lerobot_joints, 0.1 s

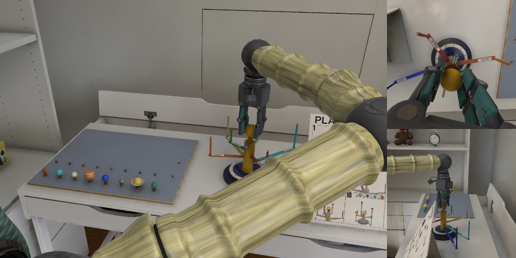R joints 128 61 54 91 -73 -88 -130, 755 -495 184, 0 0 -100, 43 90 0, 36. Torso joints 474. Camera -195 -419 669, 88 10 -46, 11 -99 0
{"j1.pos": 128.0, "j2.pos": 60.8, "j3.pos": 54.5, "j4.pos": 91.1, "j5.pos": -72.7, "j6.pos": -88.4, "j7.pos": -130.0, "grip.pos": 32, "t1.pos": 474.4}

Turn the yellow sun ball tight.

{"j1.pos": 128.9, "j2.pos": 60.5, "j3.pos": 52.9, "j4.pos": 91.2, "j5.pos": -72.1, "j6.pos": -87.6, "j7.pos": -104.7, "grip.pos": 23, "t1.pos": 476.1}
